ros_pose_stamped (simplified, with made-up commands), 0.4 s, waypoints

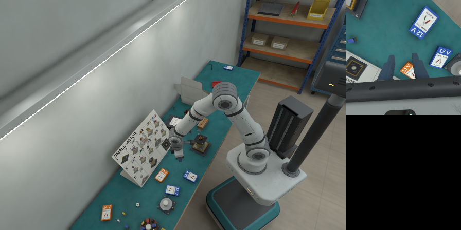R 394 -257 157, -1 0 -100, 37 93 0, 34. Base. Camera 652 354 1273, -26 -62 -74, -86 50 -11
pose: {position: {x: 0.3936, y: -0.2569, z: 0.1565}, orientation: {x: -0.190, y: -0.982, z: -0.001, w: 0.006}}
gripper: {position: 0.0336}
base: {forward: 0.0000, left: 0.0000, turn_left: 0.000}

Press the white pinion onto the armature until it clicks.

pose: {position: {x: 0.5390, y: -0.2320, z: 0.1413}, orientation: {x: -0.048, y: -0.999, z: -0.001, w: 0.001}}
